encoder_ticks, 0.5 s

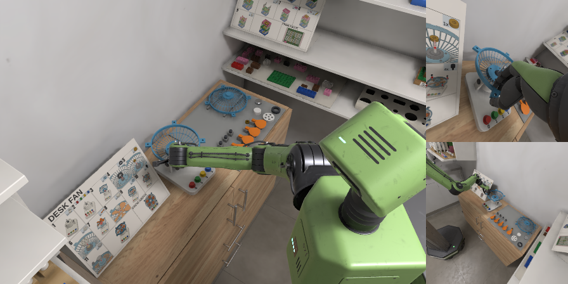R joints 4 42 82 -82 83, 421 -559 966, 0 -8 -100, 9 -99 8, 21, tips 15 27 124, 23 63 125, 7 63 124, -11 43 56. Torso joints 891. Base. Camera 314 299 2041, -3 -67 -74, -100 3 1
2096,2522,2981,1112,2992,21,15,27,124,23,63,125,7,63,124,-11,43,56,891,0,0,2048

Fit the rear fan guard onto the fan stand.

2093,2521,2975,1123,2992,6,16,50,117,22,51,121,6,52,120,-11,43,56,890,0,0,2048
